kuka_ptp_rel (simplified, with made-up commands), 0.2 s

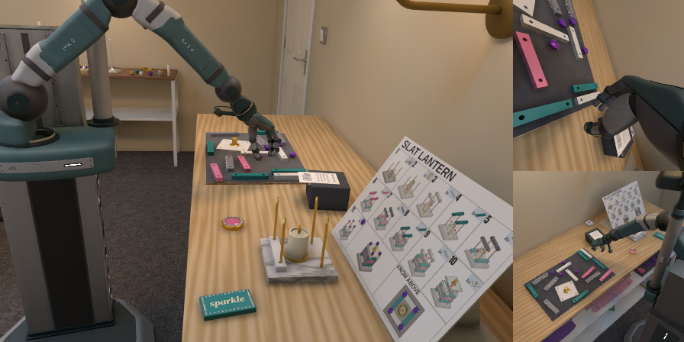R joints -91 39 96 5 -26, 47 639 107, 26 10 -96, -37 93 0, 35, tips 15 22 124, 21 72 126, 4 72 125. Torso joints 615. Base. Camera 1156 249 545, -87 29 -39, 29 95 5

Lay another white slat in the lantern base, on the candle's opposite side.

PTP_REL {A1 -0.10, A2 -0.01, A3 0.03, A4 -0.02, A5 0.07}
GRIP(35.2)
SET_base({forward -11.3, left -0.1, turn_left 1.16})
